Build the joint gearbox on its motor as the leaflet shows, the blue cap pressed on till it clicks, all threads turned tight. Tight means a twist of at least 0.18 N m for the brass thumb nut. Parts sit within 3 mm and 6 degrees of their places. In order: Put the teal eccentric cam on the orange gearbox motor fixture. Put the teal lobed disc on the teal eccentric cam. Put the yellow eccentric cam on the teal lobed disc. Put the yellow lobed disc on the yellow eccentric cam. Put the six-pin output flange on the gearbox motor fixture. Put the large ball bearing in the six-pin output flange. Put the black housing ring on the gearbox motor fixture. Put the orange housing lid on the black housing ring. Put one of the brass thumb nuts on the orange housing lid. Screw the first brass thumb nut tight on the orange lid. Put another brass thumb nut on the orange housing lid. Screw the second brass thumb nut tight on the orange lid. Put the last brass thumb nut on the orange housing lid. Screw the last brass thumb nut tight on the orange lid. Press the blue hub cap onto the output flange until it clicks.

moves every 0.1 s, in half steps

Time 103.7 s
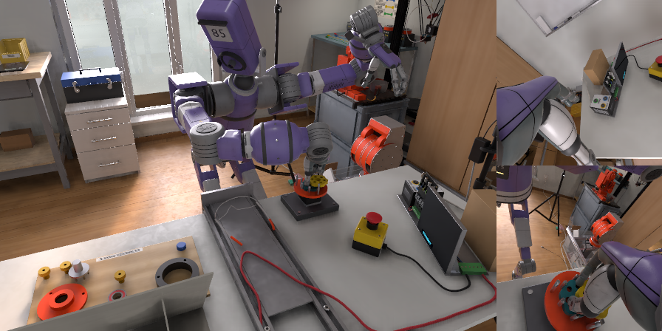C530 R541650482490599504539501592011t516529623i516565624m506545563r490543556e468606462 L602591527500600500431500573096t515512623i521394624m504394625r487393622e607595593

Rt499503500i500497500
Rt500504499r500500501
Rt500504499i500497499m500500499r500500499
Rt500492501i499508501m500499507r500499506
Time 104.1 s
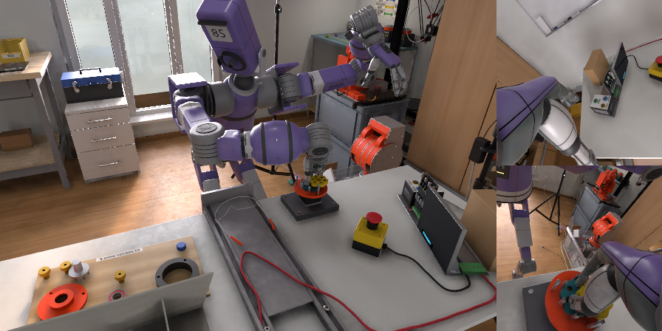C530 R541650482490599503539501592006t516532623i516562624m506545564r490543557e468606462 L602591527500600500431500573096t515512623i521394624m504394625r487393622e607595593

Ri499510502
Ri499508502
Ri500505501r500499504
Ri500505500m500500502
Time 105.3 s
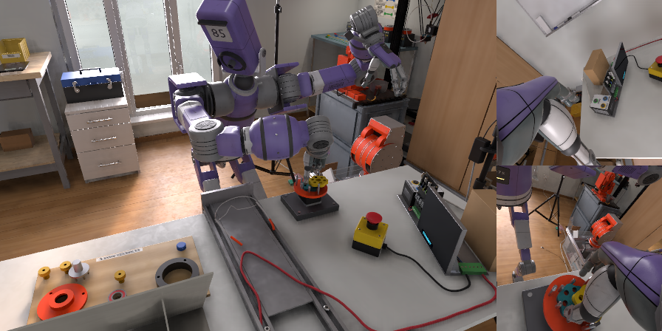C530 R541644482490599503540501592039t515512624i515589625m506543574r490540566e467604462 L602591527500600500431500573096t515512623i521394624m504394625r487393622e607595593

R512474499499526496500i500498501
R515488496498554494500e453484488
R515498496494574492500i500497500e433476486
R515504496493584491500e433470489
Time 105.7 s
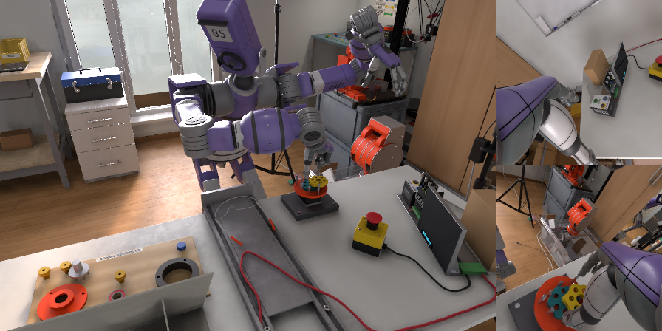C530 R544641481494600503569502573043t515507624i515587626m506543574r490540566e460600460 L602591526500600500431500573096t515512623i521394624m504394625r487393622e607595593

R516504498494578492500e448466495
R513504497497558492500
R509502498496534495500
R504502499498516497500
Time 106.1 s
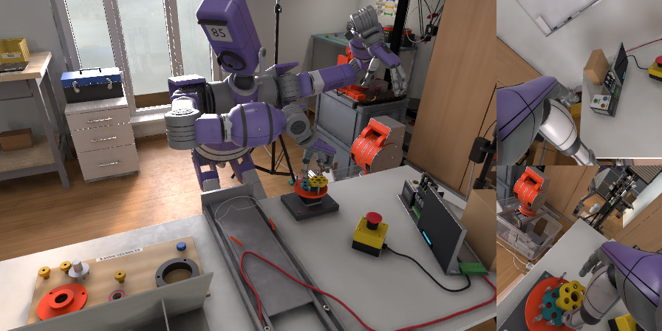C530 R547642481499600500592500538043t515507624i515586625m506543574r490540566e453594459 L602591527500600500431500573096t515512623i521394624m504394625r487393622e607594594

hold
hold
R498504501498502497500t500501500
R500508503495504494500
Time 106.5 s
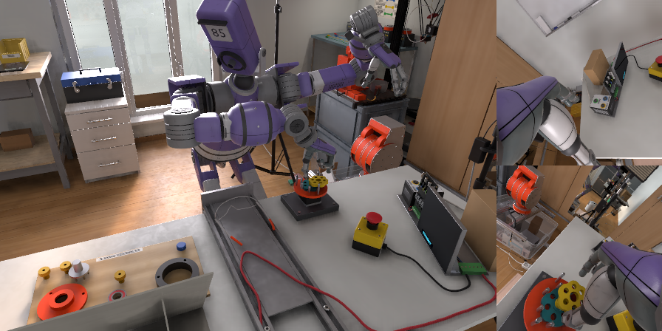C530 R547642481501600499594499535043t515507624i515586625m506543574r490540566e452594459 L602591527500600500431500572096t515512623i521394624m504394625r487393622e607594594

R500510503494504492500
R500510503495502491500
R501512502
R501516502
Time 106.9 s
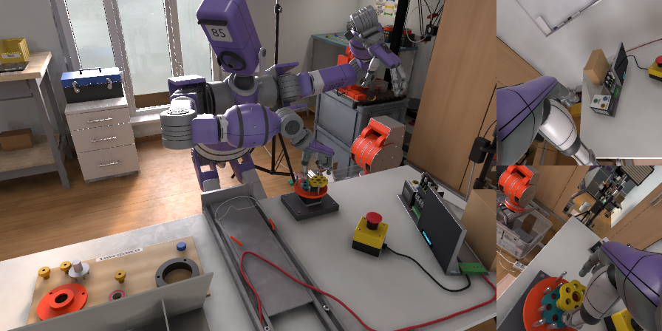C530 R548644481506600496594495533042t515508624i515586625m506543574r490540566e450595459 L602591527500600500431500573096t515512623i521394624m504394625r487393622e607594594

R502518499
R502516499
R502510499
R500506500
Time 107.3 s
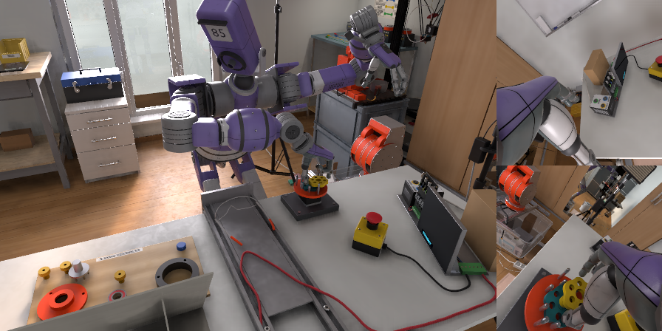C530 R548647481506600496594495534042t515508624i515586625m506543574r490540566e450596459 L602591527500600500431500573096t515512623i521394624m504394625r487393622e607594594

hold
R500502500
Rt500503500i500497500
Rt500508500i500491500
Rt500512500i500488500
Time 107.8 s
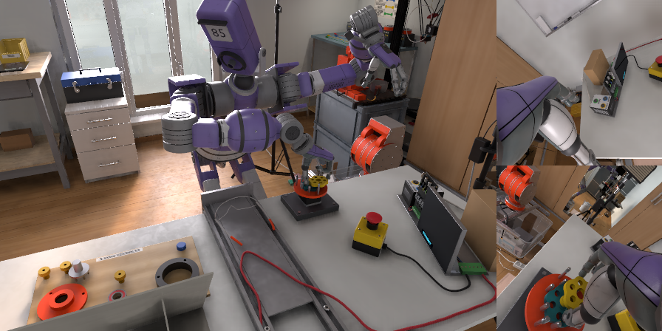C530 R548648481506600496594495534038t515510624i515583625m506543574r490540566e450597459 L602591527500600500431500573096t515512623i521394624m504394625r487393622e607594594

Rt500511500i500488500
Rt499500500i500498500
Rt500504499i501494499m500500499r500500499
Rt501509499i502490499m500500497r500500497
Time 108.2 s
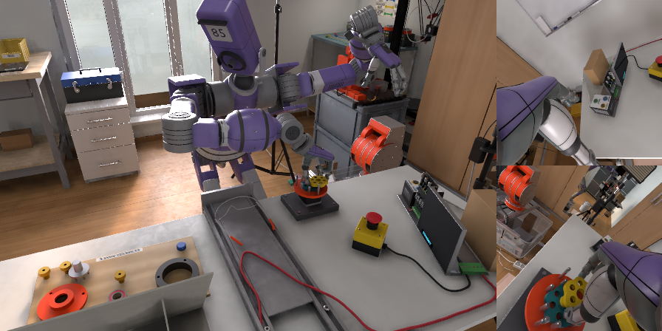C530 R548648481506600496594495534034t515512624i515579626m506543574r490540566e450597459 L602591527500600500431500573096t515512623i521394624m504394625r487393622e607594594

Rt501512499i501489499
Rt501514499i501488499m500500497r500500497
Rm500500497r500500497
Rm500500497
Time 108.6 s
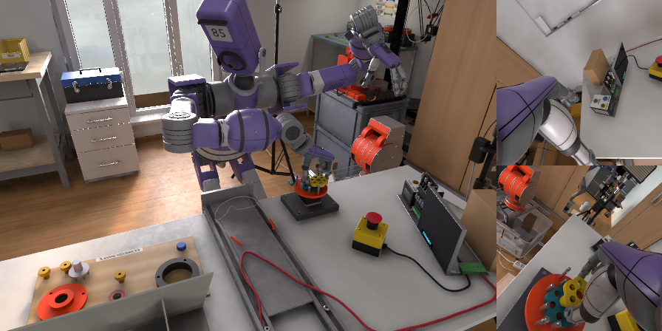C530 R548648481506600496594495534032t515514624i515578626m506544570r490540562e450597459 L602591527500600500431500573096t515512623i521394624m504394625r487393622e607594594

Ri501487498m500500497r500500497
hold
Rt501512499m500500497r500501497
R500496500
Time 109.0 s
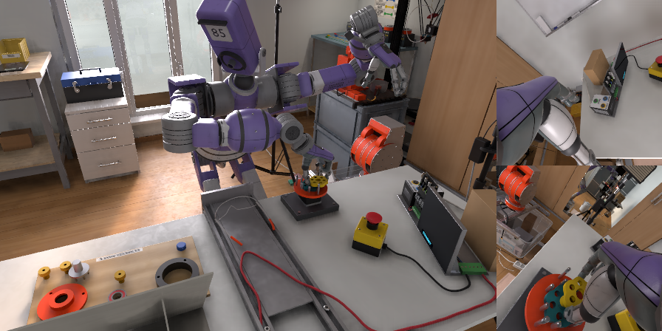C530 R548648481506600496594495534033t515513624i515578626m506544566r490541558e450597459 L602591527500600500431500573096t515512623i521394624m504394625r487393622e607594594

R498490501i501488498m500500497r500501498
R496486501498494501500e498488501
R491486502500484503500e497498500
R490492503502470503500m500501499r500501499e502510499
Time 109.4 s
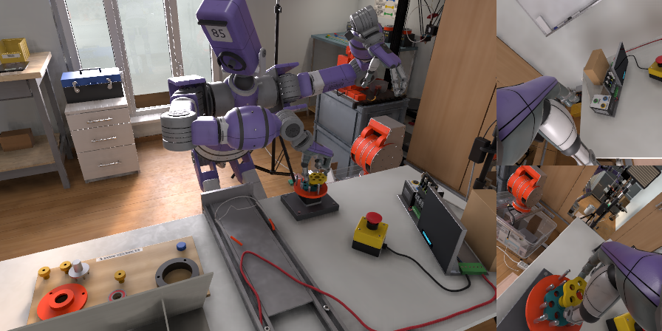C530 R547645482506600496591496541033t515513625i515578625m506544564r490542557e450596459 L602591527500600500431500572096t515512623i521394624m504394625r487393622e607595593

R488498501504460505500
R491498502502456506500
R490500503502454506500
R490500503502454506500
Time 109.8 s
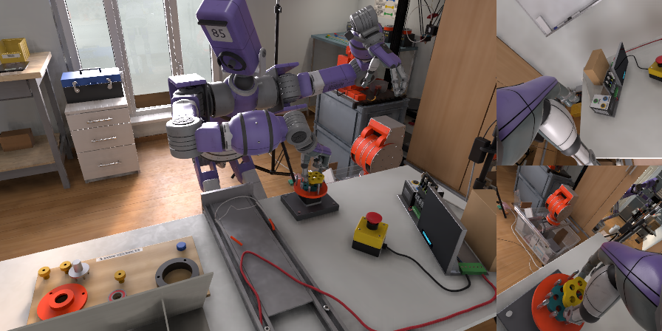C530 R544645482503600500574498567033t515513625i515578625m506545563r490543556e453600459 L602591527500600500431500573096t515512623i521394624m504394625r487393622e607595593

R490502503502454506500
R490504503501462504500
R490506503500472503500
R493508501500486503500
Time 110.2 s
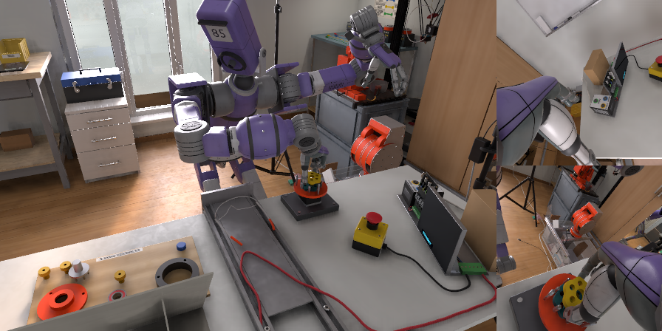C530 R542646483500600501555499583033t515513625i515578625m506545563r490543556e458604459 L602591527500600500431500573096t515512623i521394624m504394625r487393622e607595593

R498506501
R500504500
hold
hold
hold
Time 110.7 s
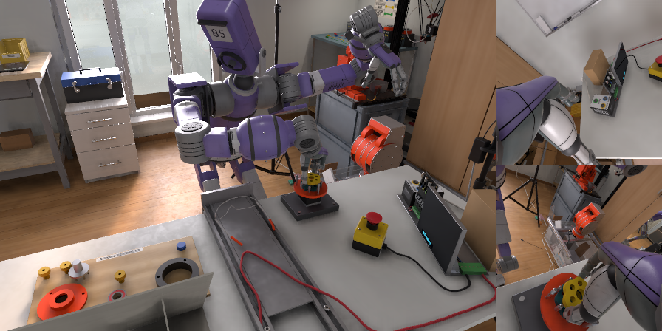C530 R542647483499600501555500583033t515513625i515578625m506545563r490543556e459604460 L602591527500600500431500573096t515512623i521394624m504394625r487393622e607595593

R501500502497500500500
R501502502496500498500e497490500
R503502500493500498500
R503502500495500496500
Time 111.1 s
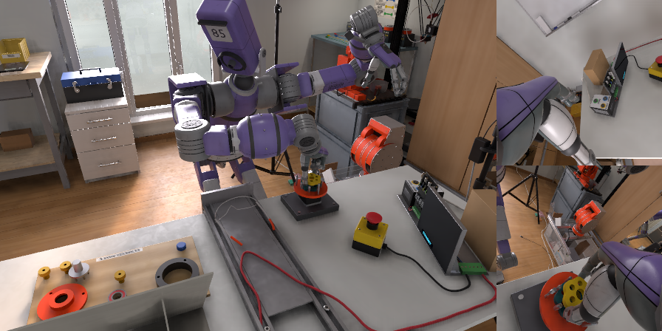C530 R542647483501600497555502583033t515513625i515578625m506545563r490543556e459603460 L602591527500600500431500573096t515512623i521394624m504394625r487393622e607595593

R501504502496498498500
R500506500
R500504500499500498500
R500504500
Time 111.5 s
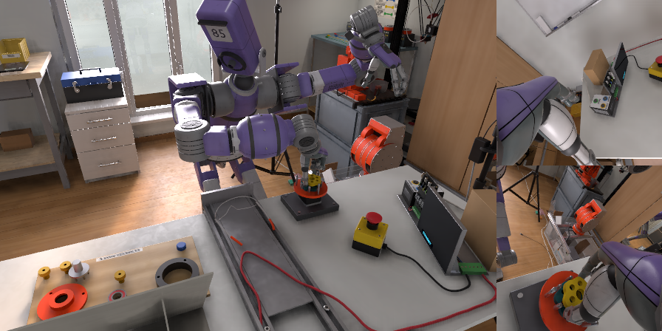C530 R542648483502600496555502584033t515513625i515578625m506545563r490543556e458603460 L602591527500600500431500573096t515512623i521394624m504394625r487393622e607595593

R500504500
R500506500
hold
R500504500
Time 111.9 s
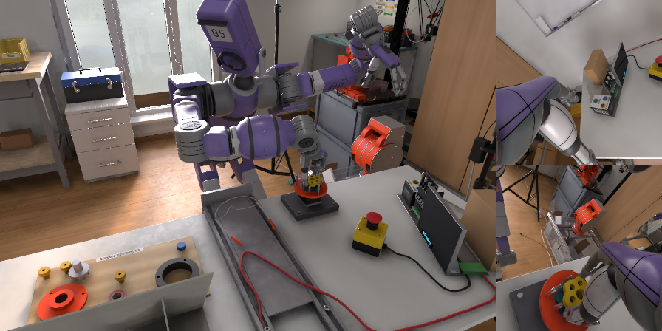C530 R542649483502600496555502584033t515513625i515578625m506545563r490543556e458604459 L602591527500600500431500573096t515512623i521394624m504394625r487393622e607595593

R500500500
hold
hold
hold
hold
